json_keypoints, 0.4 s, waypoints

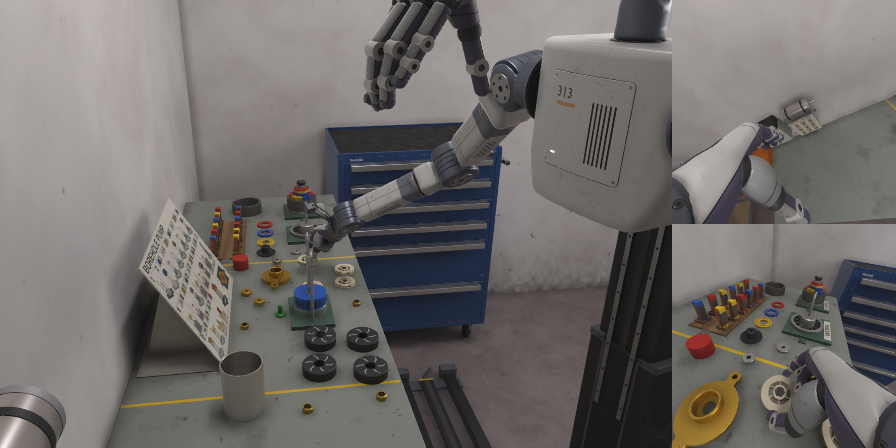R 325 -772 845, 45 -14 -88, -28 -96 0, 34, tips 15 13 124, 15 81 125, 6 44 67, -10 42 59, -22 41 54. L 530 191 1496, 0 0 -100, -100 0 0, 96, tips 15 12 123, 21 -106 124, 4 -106 125, -13 -107 122, -28 -104 102. Base. Camera 823 665 1589, -35 -85 -39, -92 38 -1
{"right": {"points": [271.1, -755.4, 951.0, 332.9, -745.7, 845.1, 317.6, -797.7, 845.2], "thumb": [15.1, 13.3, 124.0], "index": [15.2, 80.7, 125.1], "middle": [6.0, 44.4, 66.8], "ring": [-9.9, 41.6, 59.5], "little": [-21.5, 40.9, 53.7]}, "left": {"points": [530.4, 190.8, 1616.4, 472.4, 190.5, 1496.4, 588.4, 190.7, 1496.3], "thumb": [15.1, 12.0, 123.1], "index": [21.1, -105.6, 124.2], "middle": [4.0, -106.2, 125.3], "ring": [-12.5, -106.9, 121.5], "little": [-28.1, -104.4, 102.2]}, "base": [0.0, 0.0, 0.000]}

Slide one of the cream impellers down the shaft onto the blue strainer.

{"right": {"points": [275.1, -625.9, 1049.0, 334.7, -624.1, 943.1, 323.2, -661.5, 943.2], "thumb": [15.4, 18.9, 123.5], "index": [15.6, 75.7, 124.7], "middle": [6.0, 44.5, 66.8], "ring": [-9.9, 41.6, 58.5], "little": [-21.2, 40.9, 53.6]}, "left": {"points": [530.4, 191.2, 1616.2, 472.5, 190.8, 1496.2, 588.5, 191.0, 1496.2]}, "base": [0.0, -0.1, 0.000]}
